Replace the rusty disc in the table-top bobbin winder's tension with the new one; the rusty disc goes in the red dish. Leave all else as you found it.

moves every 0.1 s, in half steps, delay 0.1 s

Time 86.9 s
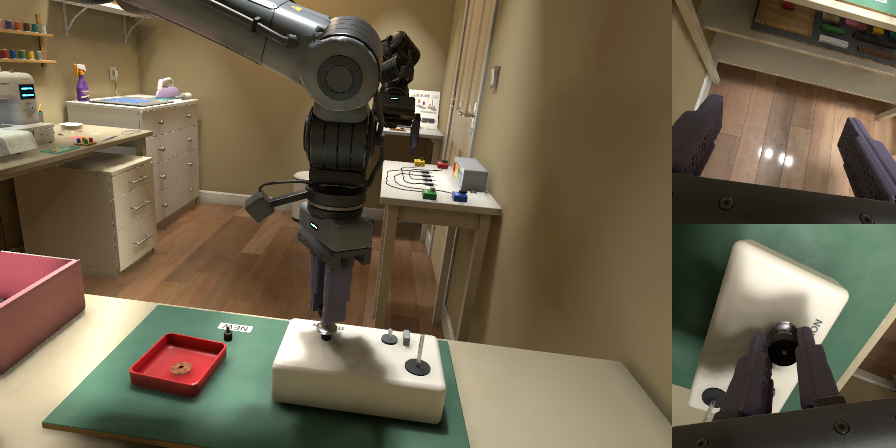C519 R504572373500600500471500596023e436476373 L532540500494572431400497505094e493496607

R502500501500610500500
R502500501500608500500
R502500501500608500500
R502500501500610500500
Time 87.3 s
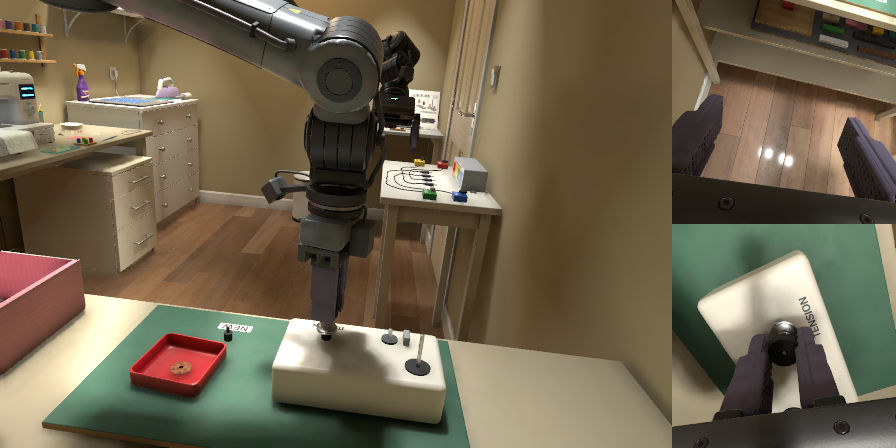C519 R504572374500600500551500586023e436478374 L532540500494572431400497505094e493496607

R502500501500610500500
R503500499500610500500
R501500498500584500510
R501500498500540500508
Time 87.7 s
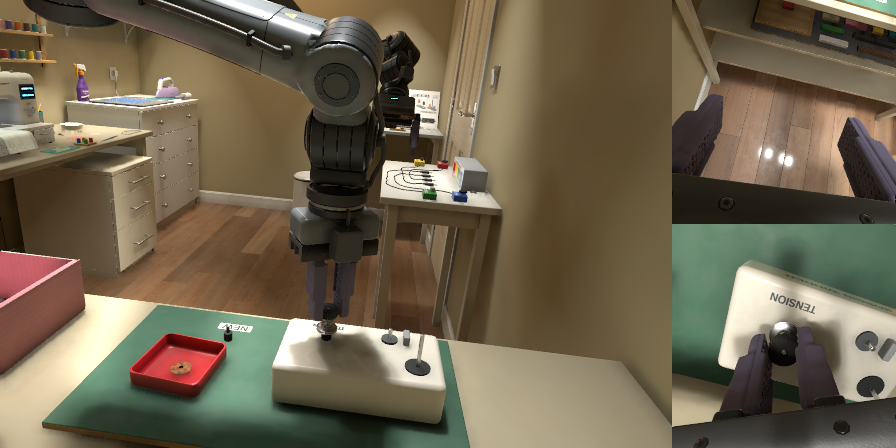C519 R504572374500600500599500517023e435481376 L532540500494572431400497505094e493496607

hold
R500500500
R499500502500474500500
R500500500500430500500
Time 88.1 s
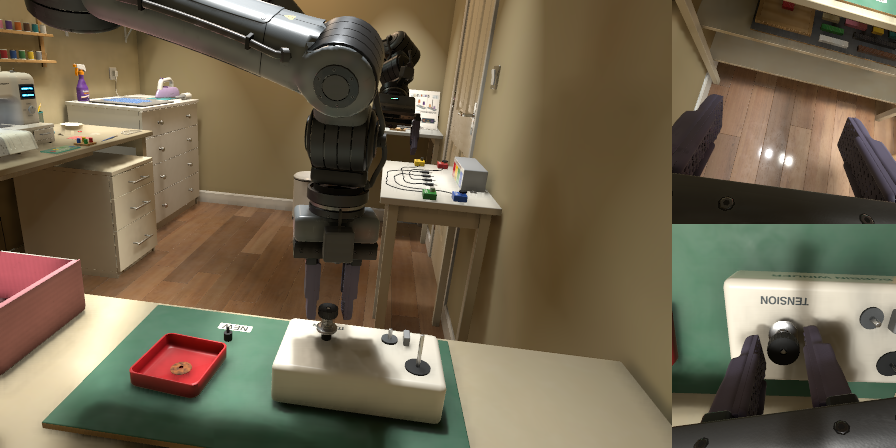C519 R504572374500600500599500515032e435481376 L532540500494572431400497505094e493496607

R501498498500400500500
R500500500500392500500
R499500502500392500500
R500500500500390500500
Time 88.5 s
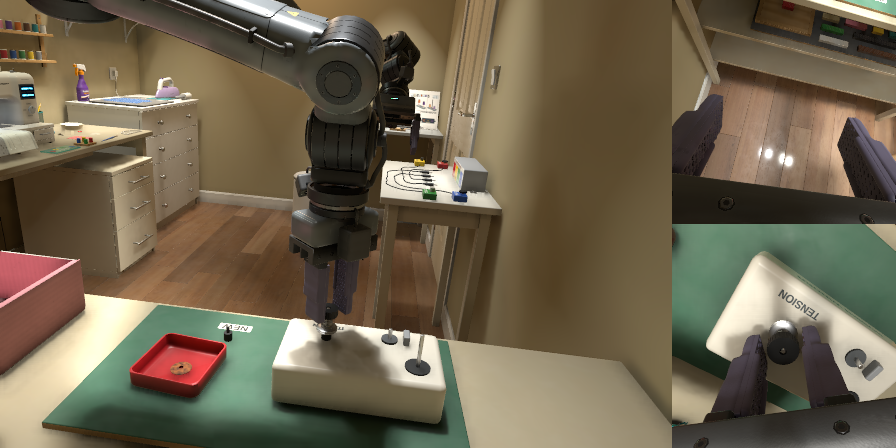C519 R504572374500600500563500577031e436478374 L532540500494572431400497505094e493496607

R500500500500390500500
R500500500500390500500
R500500500500390500500
R500498500500390500500
